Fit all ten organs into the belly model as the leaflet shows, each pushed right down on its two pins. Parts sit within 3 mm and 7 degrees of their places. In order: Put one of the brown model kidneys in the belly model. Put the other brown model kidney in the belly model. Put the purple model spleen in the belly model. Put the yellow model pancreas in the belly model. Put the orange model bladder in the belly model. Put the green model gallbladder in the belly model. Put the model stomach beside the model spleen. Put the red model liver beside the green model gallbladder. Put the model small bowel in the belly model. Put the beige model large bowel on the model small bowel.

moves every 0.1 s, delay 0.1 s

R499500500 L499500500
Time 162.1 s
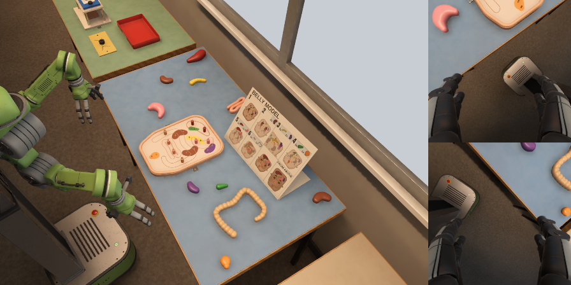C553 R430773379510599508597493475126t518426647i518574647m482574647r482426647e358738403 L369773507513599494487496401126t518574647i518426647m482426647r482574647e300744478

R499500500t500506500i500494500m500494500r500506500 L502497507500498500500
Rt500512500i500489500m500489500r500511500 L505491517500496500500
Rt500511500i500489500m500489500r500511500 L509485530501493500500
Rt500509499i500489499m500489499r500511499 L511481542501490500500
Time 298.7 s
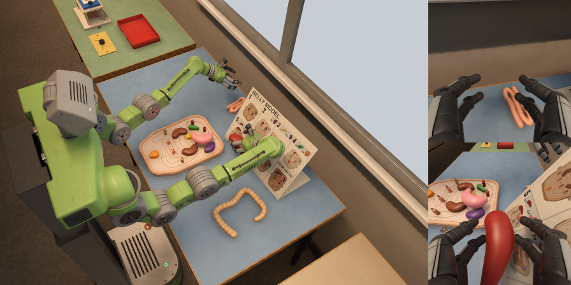C553 R532797480457564564582500557071t518456647i518543647m482533648r482468648e490759405 L530793576577559525530501405066t518541647i518459647m482462647r482537647e428768506

hold
hold
hold
hold
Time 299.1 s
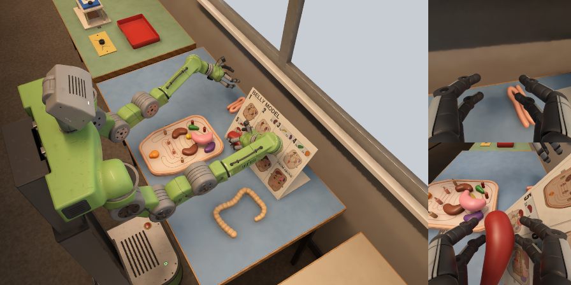C553 R531797482457564563582500557071t518456647i518543647m482533648r482468648e490759405 L530794578577559525530500405066t518541647i518459647m482462647r482537647e428768507

hold
hold
R492498508500498500500e501502507 Le502498501
R484497517500495500500
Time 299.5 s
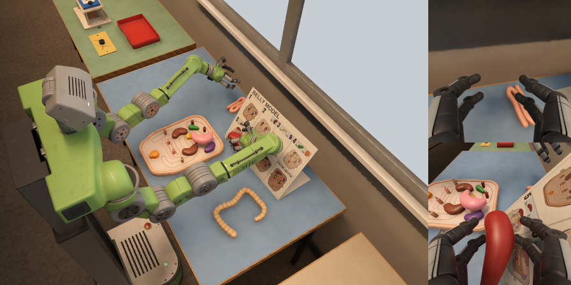C553 R531797482457564563582500557071t518456647i518543647m482533648r482468648e490759405 L529794578577559525531500405066t518541647i518459647m482462647r482537647e428768507

R475497527500492500500
R468496535500491500500
R462497538500490500500
R460497538500490499500
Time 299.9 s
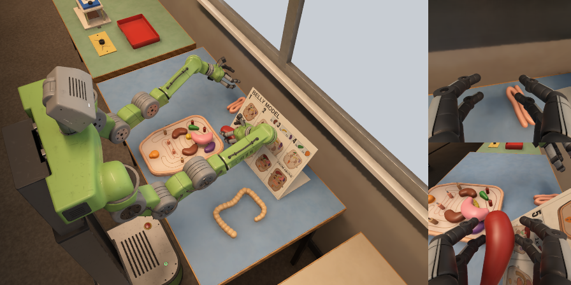C553 R522796493450564558576500565071t518456647i518543647m482533648r482468648e489758413 L530794578577559525531500405066t518541647i518459647m482462647r482537647e428768507

R458497536500490499500
R457498533500490500500
R456500531500490500500
R456501530501490500500
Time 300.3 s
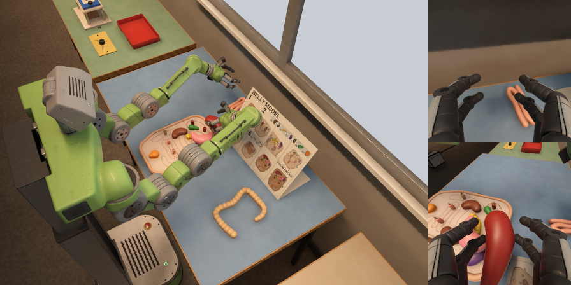C553 R504796510442565549565500576071t518456647i518543647m482533648r482468648e484755425 L529794578577559525531500405066t518541647i518459647m482462647r482537647e428768507

R456504527500491500500
R460507523500492500500
R473512514500494500500
R487515505
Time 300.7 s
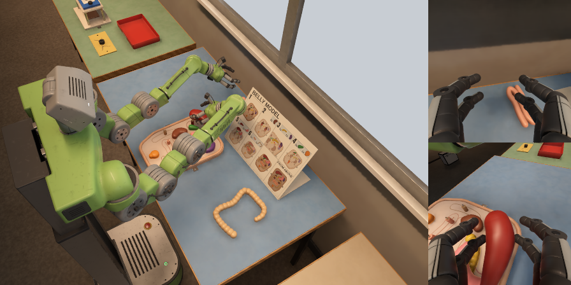C553 R486799522435565540553501584071t518456647i518543647m482533648r482468648e479752436 L529794578577559525531500405066t518541647i518459647m482462647r482537647e428768507

R496511499
hold
hold
hold
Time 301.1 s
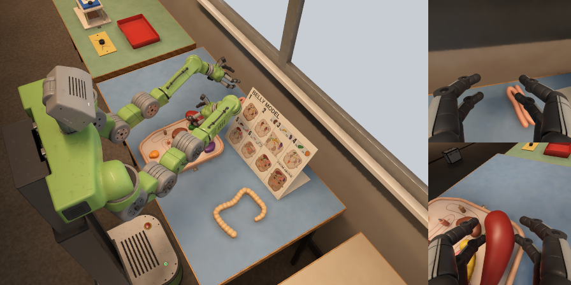C553 R482804524434565539551501586071t518456647i518543647m482533648r482468648e478754438 L530794578577559525530500405066t518541647i518459647m482462647r482537647e428768507

hold
hold
hold
hold
R499498496
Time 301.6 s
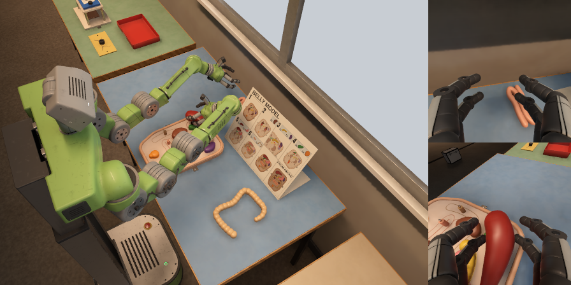C553 R482803524434565539552501586071t518456647i518543647m482533648r482468648e478754438 L529794578577559525531500405066t518541647i518459647m482462647r482537647e428768507

hold
R499498496
hold
hold
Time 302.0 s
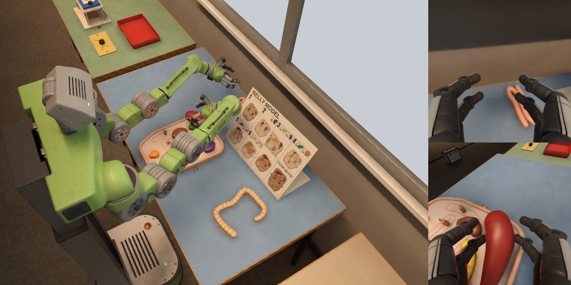C553 R483803524435565539552501586071t518456647i518543647m482533648r482468648e478754437 L529794578577559525530500405066t518541647i518459647m482462647r482537647e428768507

hold
R499502496501499500500 Le501494500
R500506496
R500507496
R500506497
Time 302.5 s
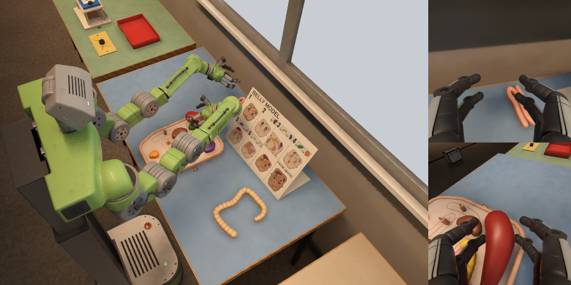C553 R483805524434564539551500586071t518456647i518543647m482533648r482468648e478754437 L529794578577559525531500405066t518541647i518459647m482462647r482537647e428767507

R499505497
R499505497
R499504497
R499502498
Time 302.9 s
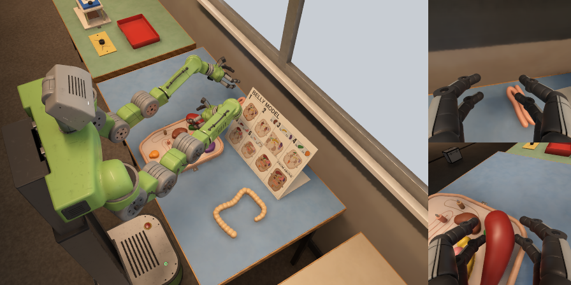C553 R483808523434564539551500586071t518456647i518543647m482533648r482468648e478755437 L529794578577559525531500405066t518541647i518459647m482462647r482537647e428767507

R499501498
hold
hold
Rm500504500r500493500
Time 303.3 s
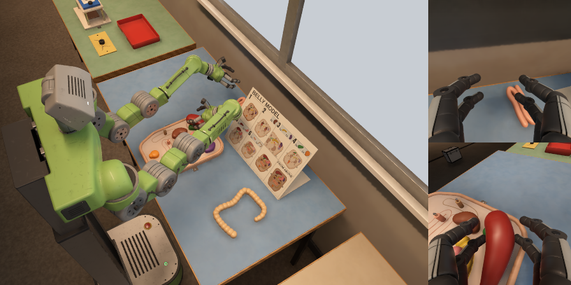C553 R483809523434564539551500586071t518456647i518543647m482533648r482468648e479755437 L529794578577559525531500405066t518541647i518459647m482462647r482537647e428767507

Rm500507500r500489500
Rm500510500r500486500
Rm500507500r500493500
Rm500501499r500501499
Rm500497499r500505499
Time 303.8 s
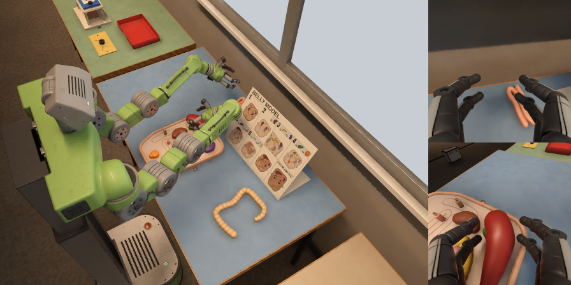C553 R483809523434564539551500586071t518456647i518543647m482541648r482456648e479756437 L529794578577559525531500405066t518541647i518459647m482462647r482537647e428767507

Rr500505499
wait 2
R498484497e499502498 Lt500502500i500498500m500494500r500507500
R502469497501502500500e499504495
R518462493501512500500 Lm500495500
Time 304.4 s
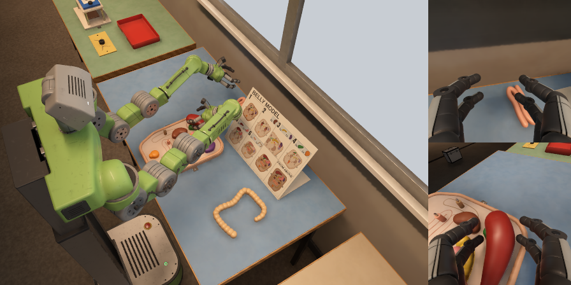C553 R483807523434564539551500586071t518456647i518543647m482538647r482462647e478756437 L529794578577559525530500405067t518541647i518459647m482462647r482537647e428767507

R536464487501523501500 L500499497
R547468483501529502500 L504503491500497500500
R552472480501530502500 L508508485500493500500
R553475477501530501500 L511514479501489500500
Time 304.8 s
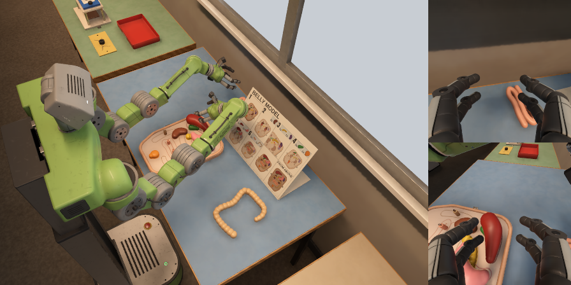C553 R496792520448564557573500568071t518456647i518543647m482538647r482462647e478762427 L530795577577559526532500405070t518543647i518457647m482457647r482543647e428767505

R552477474502529500500e502514474 L511517474501486499500
R549479471502528500500e501514475 L509519470501485499500
R548480468501528501500e500510477 L506518470501486499500
R547480465501527500500e500507479 L503513475501489499500
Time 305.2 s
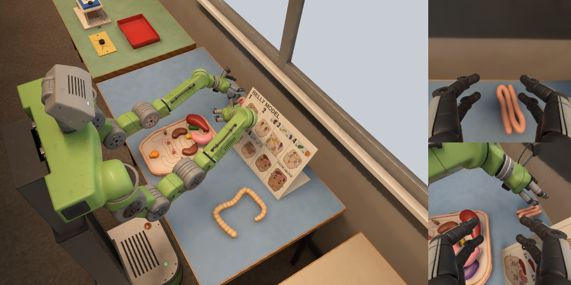C553 R520783510476562575595500531071t518456647i518543647m482538647r482462647e479768415 L534802567571558540549500413070t518543647i518457647m482457647r482543647e429774495

R545482463501526500500e499507480 L500510482500492499500
R542483460501526500500e498506481 L499506490500495500500
R540483458501525499500e498505482
R537483456501525499500e498505483
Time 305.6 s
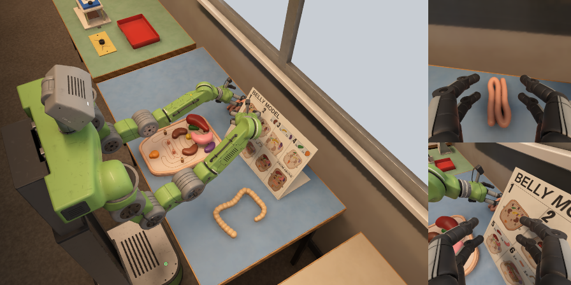C553 R540775494506561579600500492071t518456647i518543647m482538647r482462647e478770405 L535807560566557549560500420070t518543647i518457647m482457647r482543647e428778488

R535484454501524500500e498504483
R532485452501523499500e498504485 Le502498501
R528486453501522499500
R520489461500518499500
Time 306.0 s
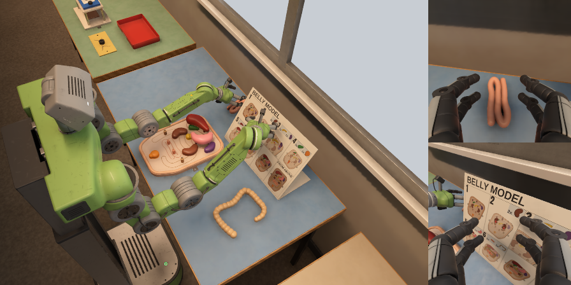C553 R556768474534559573591500457071t518456647i518543647m482538647r482462647e477772398 L535807560566557549560500420070t518543647i518457647m482457647r482543647e428778488

R513492472500512499500
R506496485499506500500
R502498495
R500500499500501500500
